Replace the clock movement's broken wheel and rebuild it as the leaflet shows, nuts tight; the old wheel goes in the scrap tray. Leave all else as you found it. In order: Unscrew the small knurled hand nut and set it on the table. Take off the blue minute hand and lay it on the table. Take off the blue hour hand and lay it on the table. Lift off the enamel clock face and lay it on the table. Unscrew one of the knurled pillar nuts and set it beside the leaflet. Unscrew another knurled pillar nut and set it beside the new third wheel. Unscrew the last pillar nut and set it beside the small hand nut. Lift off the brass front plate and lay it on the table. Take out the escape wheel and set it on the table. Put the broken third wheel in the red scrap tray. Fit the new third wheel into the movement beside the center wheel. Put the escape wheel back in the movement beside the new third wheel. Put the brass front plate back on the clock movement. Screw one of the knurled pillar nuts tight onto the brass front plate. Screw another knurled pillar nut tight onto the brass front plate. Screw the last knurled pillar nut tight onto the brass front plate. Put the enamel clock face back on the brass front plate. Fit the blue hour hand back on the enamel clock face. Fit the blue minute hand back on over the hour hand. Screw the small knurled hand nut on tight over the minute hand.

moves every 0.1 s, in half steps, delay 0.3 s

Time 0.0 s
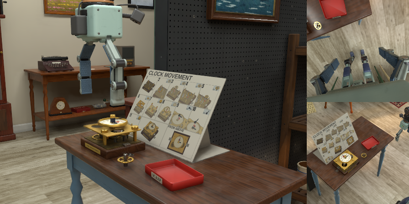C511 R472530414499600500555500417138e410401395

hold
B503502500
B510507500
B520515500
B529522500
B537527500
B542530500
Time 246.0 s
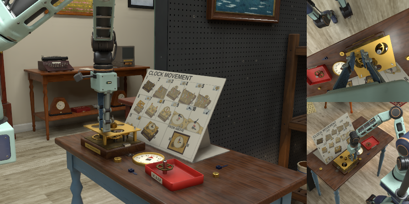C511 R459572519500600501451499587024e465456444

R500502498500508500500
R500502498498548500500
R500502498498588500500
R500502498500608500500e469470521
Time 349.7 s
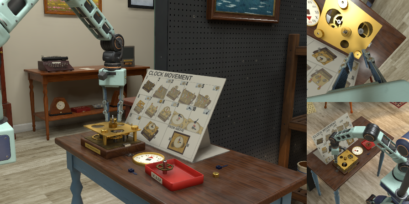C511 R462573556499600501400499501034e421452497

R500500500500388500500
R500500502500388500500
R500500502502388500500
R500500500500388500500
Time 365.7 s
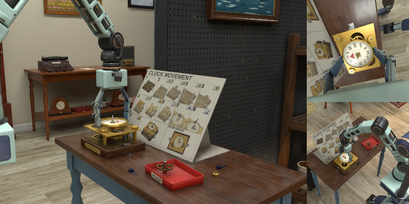C511 R464572536500600500421500439108e425442484

hold
hold
hold
R500500500500500500514
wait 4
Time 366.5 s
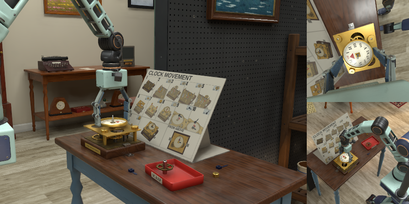C511 R464572536500600500421500439108e425442484

hold
R500492500
R502482498500500500493
R508468485
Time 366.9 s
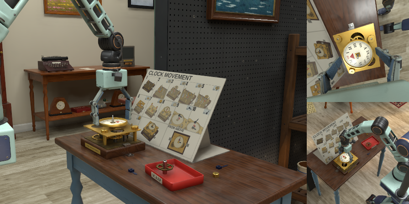C511 R464572536500600500421500439122e425442484

R513460466500500500477
R522478438
R530506414500498500468
R533522405
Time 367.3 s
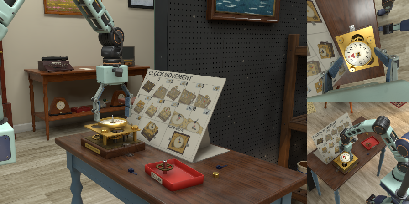C511 R465567533500600500421500439113e424440481

R533522405500500500475
R535524405
R535524405498498500468
R535526403
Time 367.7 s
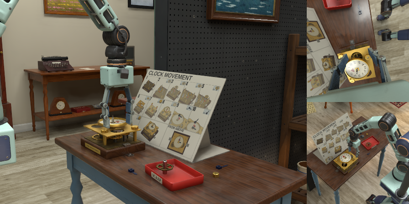C511 R470567517500600500421500438077e426436473

R533528405498498498478
R529536416
R524546433500500500490
R517552457
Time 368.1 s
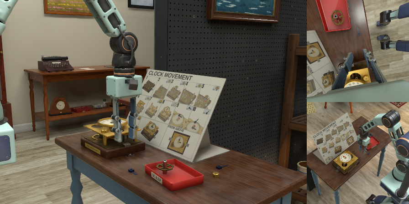C511 R478573496500600500422500438040e431435465

R509550478
R503536493
R500522500
hold
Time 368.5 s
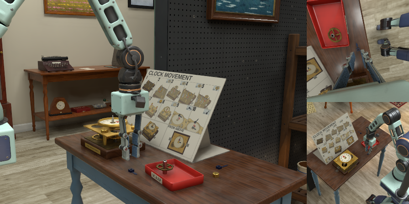C511 R483584481500600500422500437024e440438462

hold
R500500500
hold
hold
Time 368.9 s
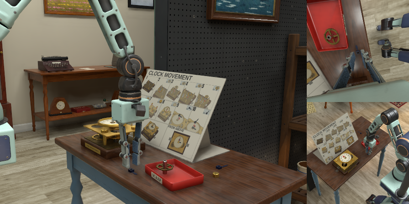C511 R483588481500600500422500437024e443441464

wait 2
R500504500
R500508500
R500516500
R498520500
R500516500
R500510500
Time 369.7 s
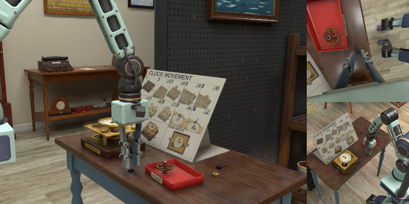C511 R483589480500600500422500437024e444442464

R500504500
hold
hold
R500500500500500500485
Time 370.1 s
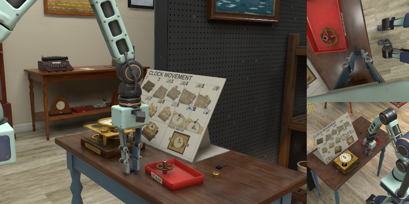C511 R483592481500600500422500437024e446444465

hold
hold
hold
hold
hold
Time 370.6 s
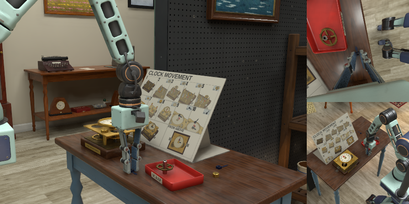C511 R483593481500600500422500437014e446444465

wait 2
R500490500
R498476502
R496456511
R490440526
R482436550
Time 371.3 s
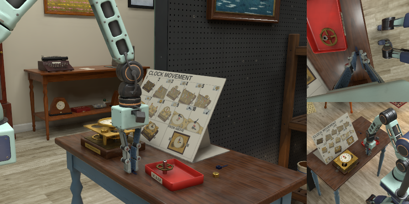C511 R483592481500600500422500437013e446444465

R475438573
R470444586e454482514
R468446588e461486512
R468446590500502500500
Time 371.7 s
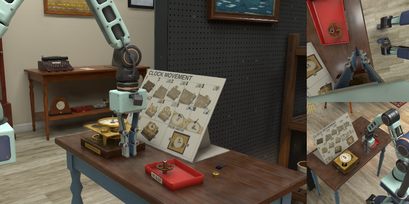C511 R481580487500600500422501437013e436437464

R468448590
R468448590
R468448588
R468452590
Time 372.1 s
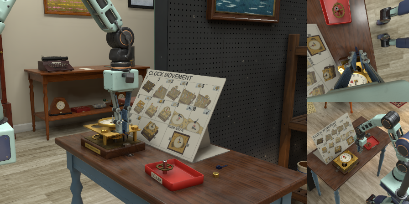C511 R474568506501600500422500438013e427434468

R469462584
R478496562
R486526541502500502500
R495534519
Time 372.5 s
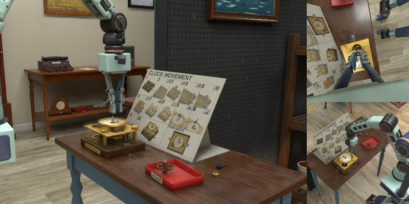C511 R467556526501600499421500438013e421434472

R499522506
R500510500
hold
hold
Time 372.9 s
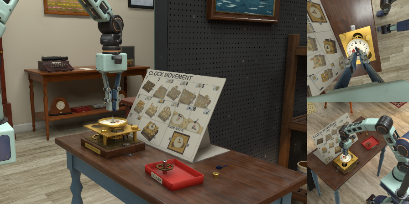C511 R464559536500600499421500438013e421437478

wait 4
R500502500
R500504500
R498508500
R498510500
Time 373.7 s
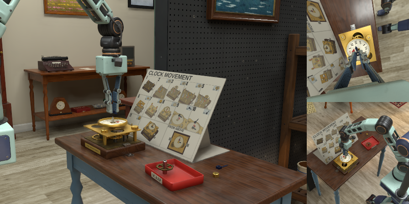C511 R464560536500600500421500438013e422438479

R500510500
R500510500
R500510500
R500510500
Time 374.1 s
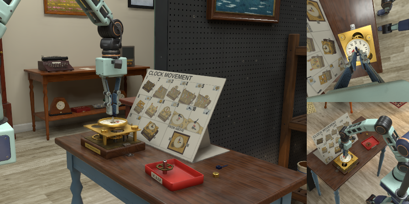C511 R464561536500600500421500438013e422438479

R500510500
R500510500
R500512500
R500512500
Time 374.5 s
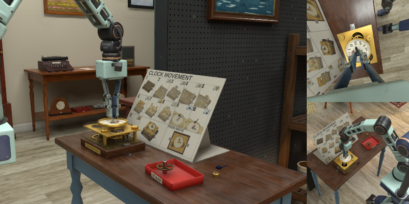C511 R464564536500600500421500438013e423439480

R500510500
R500510500
R500510500
R500510500
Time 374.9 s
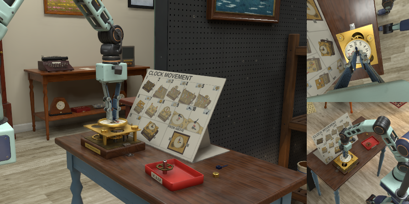C511 R464567536500600500421500438013e423440482

R500508500
hold
hold
R500500500
